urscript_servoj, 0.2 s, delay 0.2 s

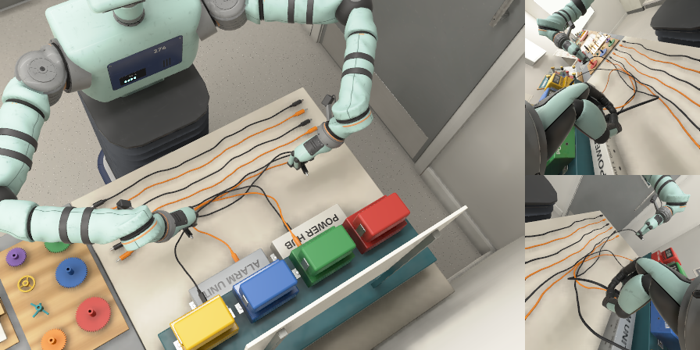R joints 83 60 -61 99 135 -77 -17, 489 -101 137, 0 0 -100, -2 100 0, 0, tips 14 32 90, 16 44 92, 5 38 53. L joints 83 79 -69 101 148 -75 -35, 481 219 138, 0 0 -100, -2 100 0, 0, tips 13 -33 90, 16 -44 92, 5 -37 53. Torso joints 218. Base. Camera 865 -222 1290, -32 27 -91, 51 86 8
servoj([1.4484, 1.0552, -1.0670, 1.7358, 2.3524, -1.3422, -0.2950]) # right
rq_move(255) # right
set_thumb([0.014, 0.032, 0.090]) # right
set_index([0.016, 0.044, 0.092]) # right
set_middle([0.005, 0.038, 0.053]) # right
servoj([1.4562, 1.3854, -1.2075, 1.7645, 2.5908, -1.3139, -0.6104]) # left
rq_move(255) # left
set_thumb([0.013, -0.033, 0.090]) # left
set_index([0.016, -0.044, 0.092]) # left
set_middle([0.005, -0.037, 0.053]) # left
set_torso([0.218])
set_base([0.000, 0.000, 0.0000])

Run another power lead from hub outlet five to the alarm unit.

servoj([1.4473, 1.0554, -1.0669, 1.7341, 2.3530, -1.3425, -0.2964]) # right
set_thumb([0.019, 0.053, 0.076]) # right
set_index([0.021, 0.023, 0.074]) # right
servoj([1.4961, 1.3146, -1.2327, 1.7621, 2.5230, -1.2715, -0.4877]) # left
rq_move(254) # left
set_thumb([0.018, -0.052, 0.076]) # left
set_index([0.021, -0.024, 0.075]) # left
set_base([0.000, 0.000, -0.0001])
